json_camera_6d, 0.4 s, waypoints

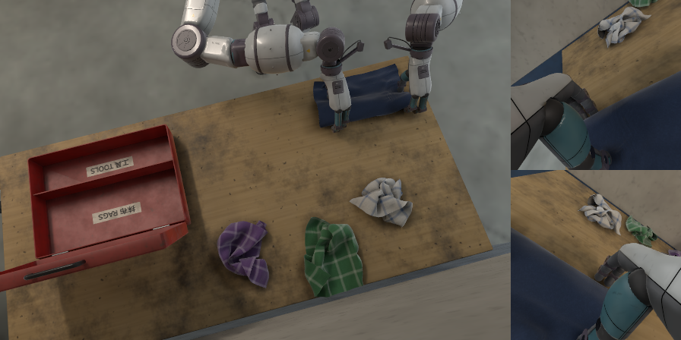R 272 -203 1304, 3 29 96, 19 94 -29, 98, tips 21 -1 153, 30 117 155, 5 117 154. L 517 -245 1309, 4 30 95, -27 -91 30, 58, tips 21 -17 153, 30 -94 154, 6 -96 155. Base. Camera 2020, -4 -29 -96
{"right": {"position": [0.272, -0.203, 1.304], "rotation": [0.982, -0.188, 0.027, 0.188, 0.939, -0.288], "gripper": 0.098, "thumb": [0.021, -0.001, 0.153], "index": [0.030, 0.117, 0.155], "middle": [0.005, 0.117, 0.154]}, "left": {"position": [0.517, -0.245, 1.309], "rotation": [-0.961, 0.273, -0.050, -0.275, -0.914, 0.299], "gripper": 0.058, "thumb": [0.021, -0.017, 0.153], "index": [0.030, -0.094, 0.154], "middle": [0.006, -0.096, 0.155]}, "base": [0.000, 0.000, 0.000]}

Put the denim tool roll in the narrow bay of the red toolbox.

{"right": {"position": [0.272, -0.203, 1.304], "rotation": [0.984, -0.177, 0.032, 0.179, 0.939, -0.292], "gripper": 0.098, "thumb": [0.021, -0.001, 0.153], "index": [0.030, 0.118, 0.155], "middle": [0.005, 0.118, 0.154]}, "left": {"position": [0.517, -0.245, 1.309], "rotation": [-0.962, 0.268, -0.050, -0.271, -0.914, 0.301], "gripper": 0.046, "thumb": [0.021, -0.023, 0.153], "index": [0.030, -0.088, 0.154], "middle": [0.006, -0.088, 0.155]}, "base": [-0.001, 0.000, 0.000]}
